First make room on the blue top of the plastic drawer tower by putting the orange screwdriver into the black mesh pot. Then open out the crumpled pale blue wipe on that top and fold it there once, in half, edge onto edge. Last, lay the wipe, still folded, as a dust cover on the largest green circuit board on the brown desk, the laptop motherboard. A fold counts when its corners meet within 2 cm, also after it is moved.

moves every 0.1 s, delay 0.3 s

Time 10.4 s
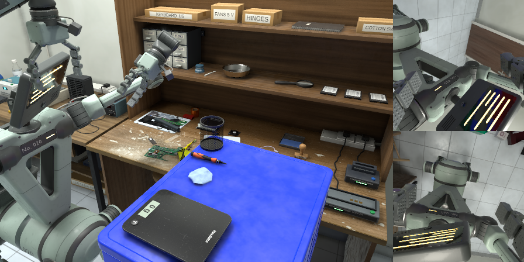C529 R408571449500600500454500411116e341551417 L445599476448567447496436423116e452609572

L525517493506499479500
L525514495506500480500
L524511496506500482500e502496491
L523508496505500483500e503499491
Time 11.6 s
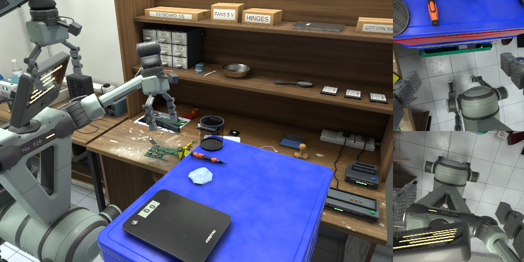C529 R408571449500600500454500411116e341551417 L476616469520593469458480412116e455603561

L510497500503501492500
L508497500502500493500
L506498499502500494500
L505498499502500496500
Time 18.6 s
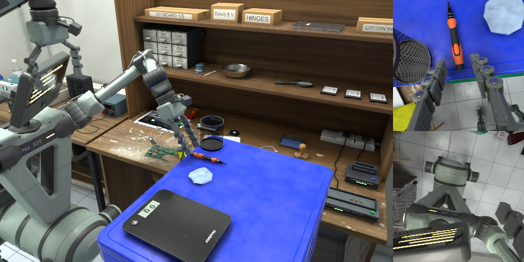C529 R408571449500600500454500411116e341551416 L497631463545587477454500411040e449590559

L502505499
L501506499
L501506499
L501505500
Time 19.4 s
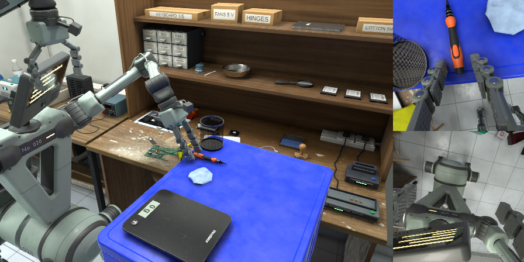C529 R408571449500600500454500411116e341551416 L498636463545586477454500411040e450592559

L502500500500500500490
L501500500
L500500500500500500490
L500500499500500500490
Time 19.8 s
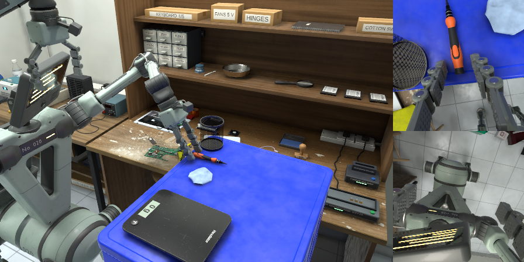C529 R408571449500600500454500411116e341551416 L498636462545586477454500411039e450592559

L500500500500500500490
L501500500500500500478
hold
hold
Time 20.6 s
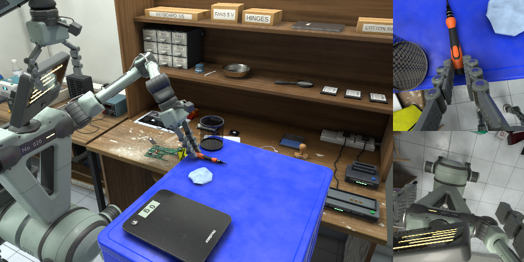C529 R408571449500600500454500411116e341551416 L499636462545586477454500411015e451592559

L501465501512512499500
L502463502516516499500
L502466504518519499500
L503469505519520499500
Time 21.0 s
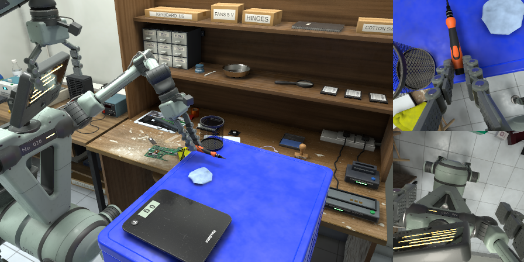C529 R408571449500600500454500411116e341551416 L498627463542589481445509417015e450589556

L504470505520521499500
L504472504520521499500
L504473504520520498500e490485475
L504472505520521498500
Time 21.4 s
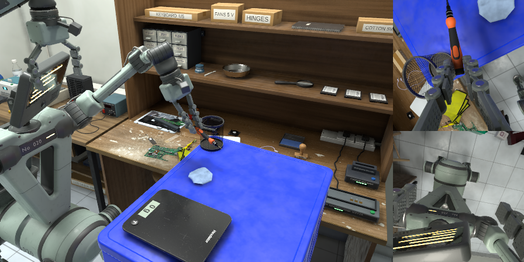C529 R408571449500600500454500411116e341551417 L500612465539592495424529441015e448583545

L503471506520521498500
L504472506520521499500e484484477
L505472505521521499500e482483477
L505474505520522498500
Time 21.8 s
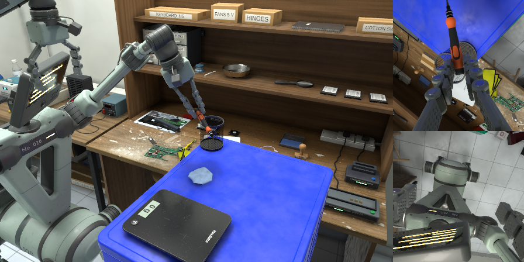C529 R408571449500600500454500411116e341551417 L501599467541591510412542480015e444577534

L505479506520522499500
L507486508520521499500
L507492508520520499500
L507496508520520499500
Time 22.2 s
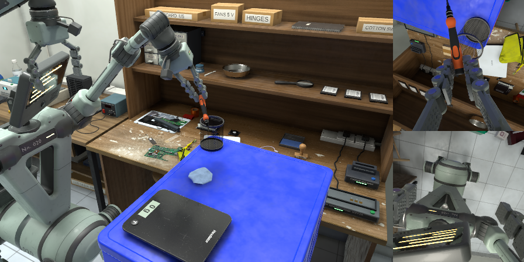C529 R408571449500600500454500411116e341551416 L503587469548585523413543522015e438571525

L508497509520521499500
L508497509520521499500
L508497509520521500500
L508497508519520500500
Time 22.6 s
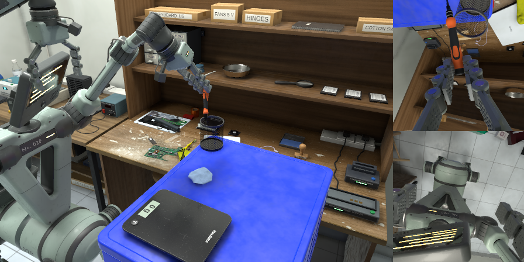C529 R408571449500600500454500411116e341551416 L506584473557576531426531560015e437569524

L507497507517518499500
L504498506512513500500
L502498503508508500500
L502499501504504500500
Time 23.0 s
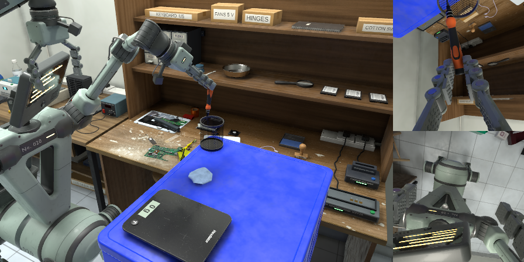C529 R408571449500600500454500411116e341551416 L510583477568565533450509586015e436569530

hold
L500500500
hold
L499501500
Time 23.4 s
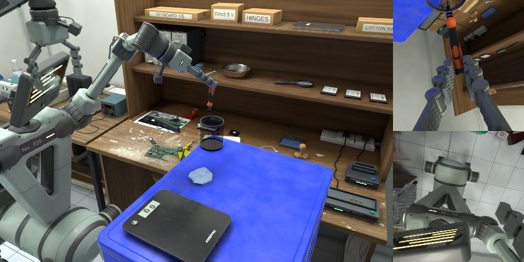C529 R408571449500600500454500411116e341551416 L511582478572562532460499592015e436568534

L500507500
L500516500
L500529500e504505508
L500540500e506507510
L500544500
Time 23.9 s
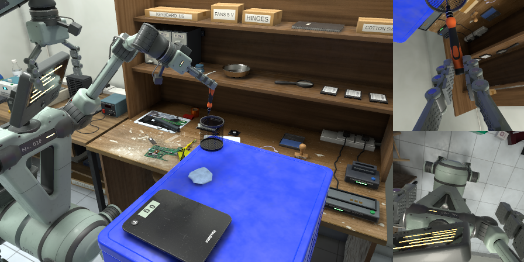C529 R408571449500600500454500411116e341551416 L511583478572562532460500592015e436569534

L500541501
L500531500
L500519500
L499510500
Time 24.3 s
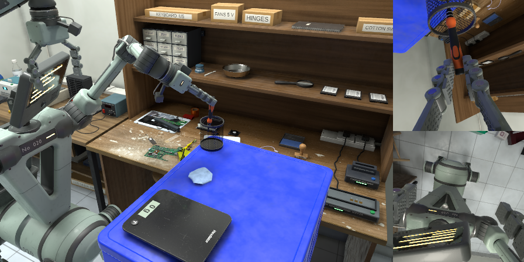C529 R408571449500600500454500411116e341551416 L511599478572562532460500592015e439572538

L500504500500500500524
L500501500
hold
hold
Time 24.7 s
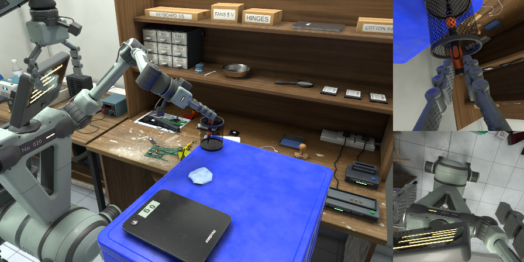C529 R408571449500600500454500411116e341551416 L511609478572562532460500592015e442575540

L500500500
hold
hold
hold
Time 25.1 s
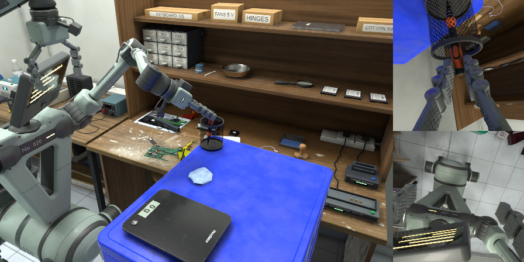C529 R408571449500600500454500411116e341551416 L511609478572562532460500592019e442575540

hold
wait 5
L496496498499499501500
L490491496
L483483492498498503500
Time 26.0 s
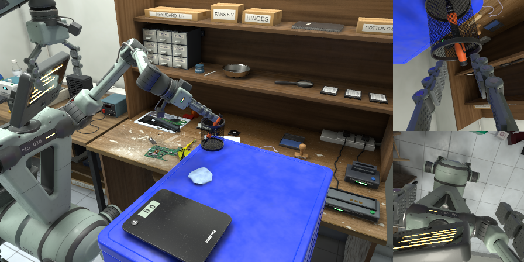C529 R408571449500600500454500411116e341551416 L511610478572562532460500592039e442575540

L478479488496496505506
L478484482493493508500
L482493475491491510500
L489505465488488514500
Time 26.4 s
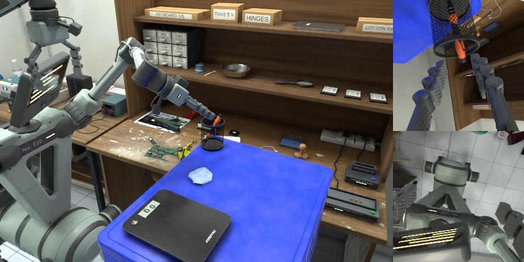C529 R408571449500600500454500411116e341551416 L507605476570564532458501591039e440573538

L494514457485485518500
L496519453483484519500
L497520455483484519500
L498523464484485517500
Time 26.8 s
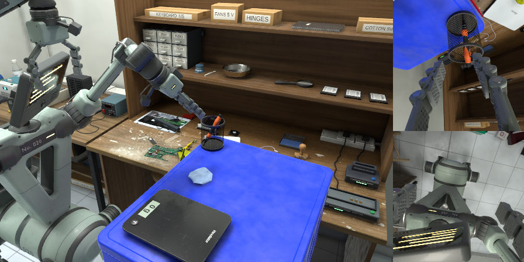C529 R408571449500600500454500411116e341551417 L499602465554579530445505584045e440572525

L498527473485486515500
L499531486487488513500
L500533495489490512500
L500526499491493509500e514510518
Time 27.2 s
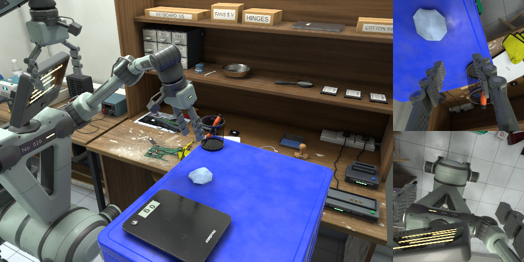C529 R408571449500600500454500411116e341551417 L497611446521596517425505566045e444583504

L500517500494495505500
L499507500
hold
hold
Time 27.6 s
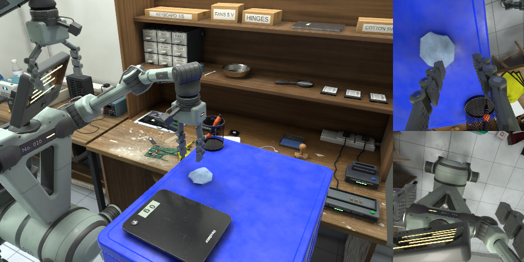C529 R409571449500600500454500411116e341551416 L497625441502600502415500553045e450590507

hold
L501504496
L501510491
L501515486
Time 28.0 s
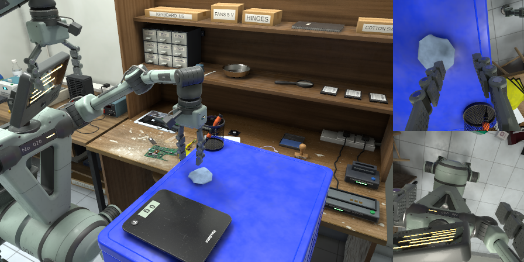C529 R408571449500600500454500411116e341551416 L496626441500600500414500551045e451591509

L501517485
L500517490
L500513497
L499509501
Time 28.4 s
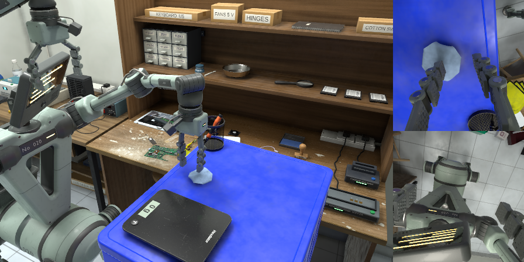C529 R408571449500600500454500411116e341551416 L497631437500600500414500551045e452593506

L497506503
L491503506500500501500
L485503509
L482503511
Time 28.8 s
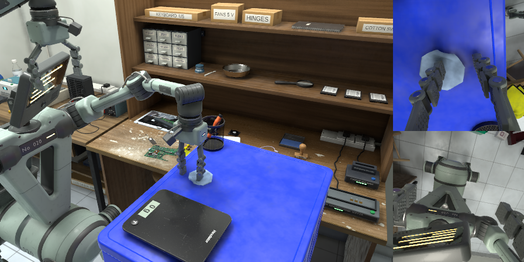C529 R408571449500600500454500411116e341551416 L497636435501600500414501551046e453595505

L481503512
L481503512
L482504511500500500500
L485505509497500495500
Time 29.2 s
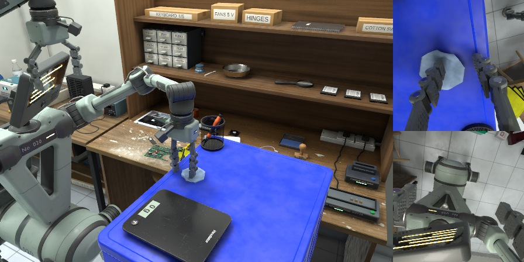C529 R408571449500600500454500411116e341551416 L490636439501600499414501551046e454593513

L488506508494500490500
L491508507491500485500e497492537
L494509505489500482500e495493539
L494509504488500481500e494496537
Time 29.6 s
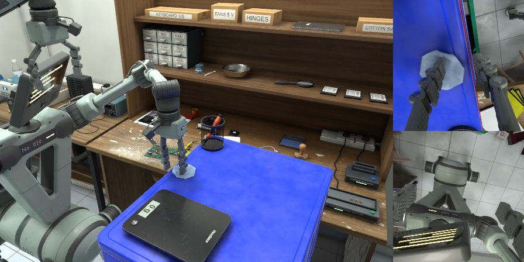C529 R408571449500600500454500411116e341551416 L483637443508600495414509551046e454590524

L494509504488500480500
L495509504488500480500
L496509503488500480500
L497509502488500480500
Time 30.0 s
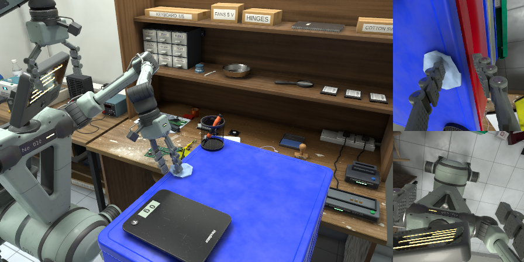C529 R408571449500600500454500411116e341551416 L480639445537591478422543546046e452587541

L497509502488500480500
L497509502488500480500
L497508502488501481500
L497507502489501481500e508510496
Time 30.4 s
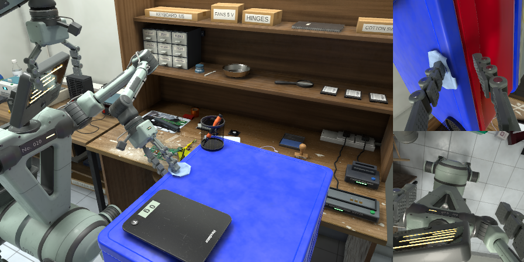C529 R408571449500600500454500411116e341551416 L479642446563568463441573535046e450588552

L497504501490500483487e509509492
L497496500493500489500e504504495
L499488500497500495460
L499483501499500499460
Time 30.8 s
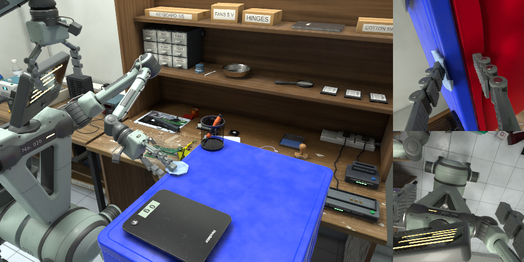C529 R408571449500600500454500411116e341551416 L478645447579539453467592520046e452592553

L498485502500500500466
L499491501
L500496500
hold
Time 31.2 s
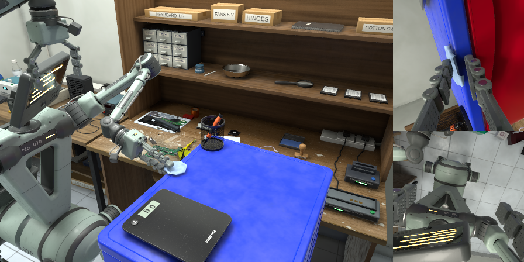C529 R408571449500600500454500411116e341551416 L477639447582531451473595516014e452592553

hold
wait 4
L500493500494497504500
L502486499486495509500
L505484497476491515500e503507506
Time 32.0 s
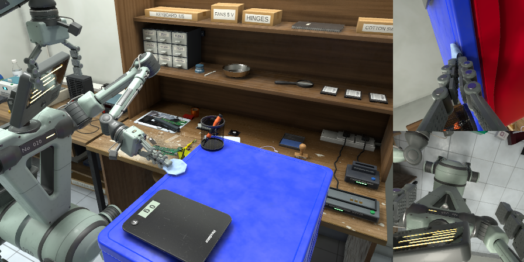C529 R408571449500600500454500411116e341551416 L477638447582531451474595516001e451591554

L507484496467488519500e506512503
L508485495463486521500e508515501
L508488496462485523500e509517500
L508490495461485524500e509518499
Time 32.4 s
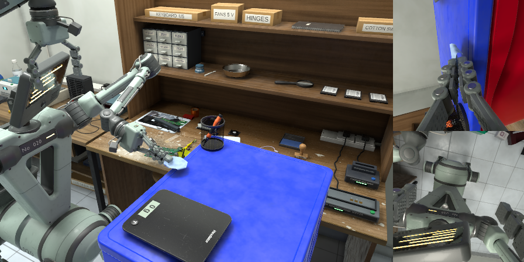C529 R408571449500600500454500411116e341551416 L477633447581532451460592493001e452593555

L509492495460485524500e509518498
L510494494460485523500e509519496
L510496494460485523500e509520495
L509497494460485524500e509521494
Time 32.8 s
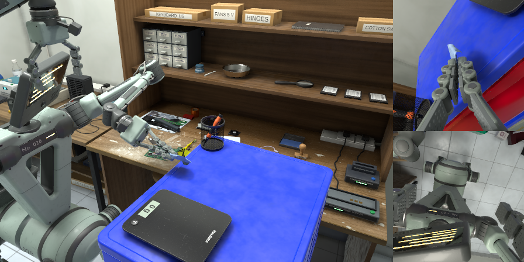C529 R408571449500600500454500411116e341551416 L481627445582532451442553438001e456600555

L509497494460485524500e509521494
L509499494460485524500e508521493
L508501495460485524500e507521493
L507503496460485524500e506521493
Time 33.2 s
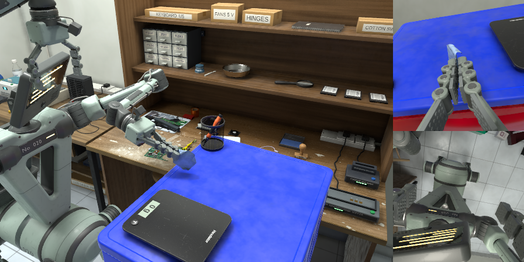C529 R408571449500600500454500411116e341551416 L485625442582531451454484413001e460609554

L507503496461485523500
L506504496462485522500
L505507497466487521500e504522493
L501512499477491514500
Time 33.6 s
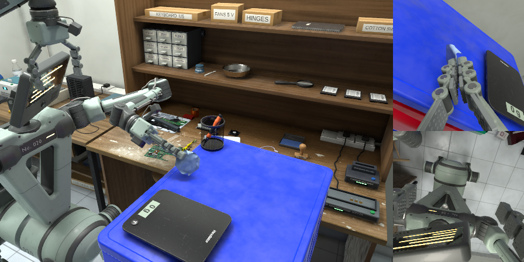C529 R408571449500600500454500411116e341551416 L489625440581531451490424435001e463618551

L497516502489496506500
L495517503
L494516504500500501514
L495511503
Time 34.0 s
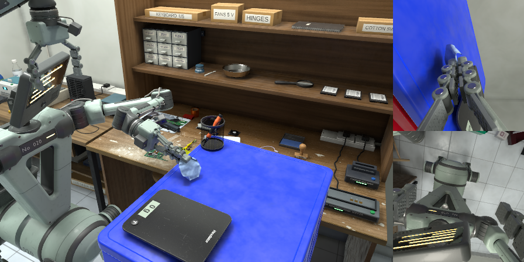C529 R408571449500600500454500411116e341551416 L491629439582531451524405479001e465628548

L496504502501500502520
L497499502503500505500
L497495502505500508500
L495494503509499514500e500480491
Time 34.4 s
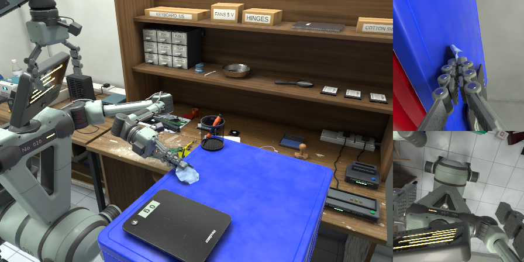C529 R408571449500600500454500411116e341551416 L489635440581531451526405482001e465632549

L492495505513500520500e500477489
L491494505514500524500e500479484
L493495504515500525500e500481480
L496491501517502525500
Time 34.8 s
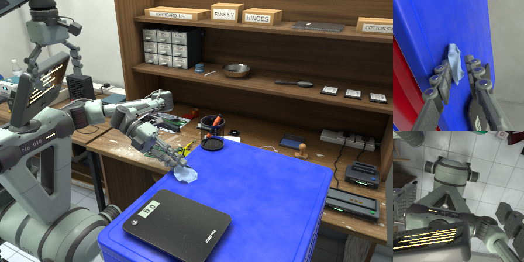C529 R408571449500600500454500411116e341551416 L487634441577546455539411475021e465627547

L498488499518505525478
L499490497520516522500e493469475
L501495496520528518500e489463481
L503496495519535516500e486464476
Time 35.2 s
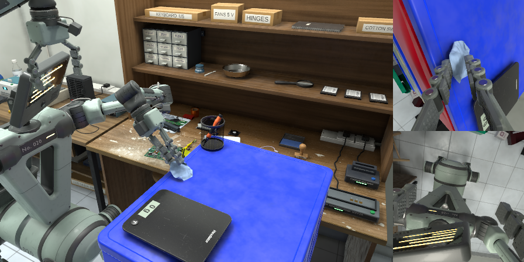C529 R408571449500600500454500411116e341551416 L484631443552580469567440456021e465618538

L503497495519537514500e484468466
L502497496515531511500e484473466
L501498497510523508500e486481472
L502499499505512503500
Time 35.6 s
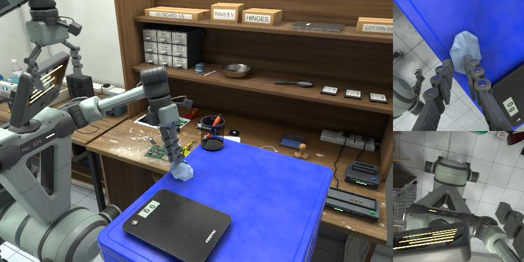C529 R408571449500600500454500411116e341551416 L484628441515598485555479419015e461603526

L501499500501504500500
hold
L500500500
hold
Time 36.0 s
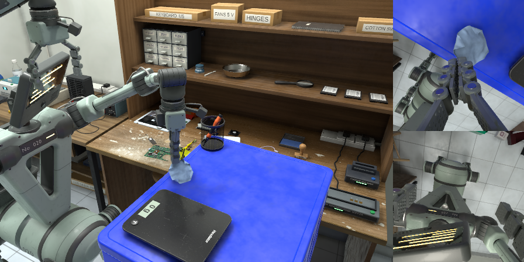C529 R408571449500600500454500411116e341551417 L485627440499600500525500403001e455595514

hold
L501501500
L501501500
L501501500
hold
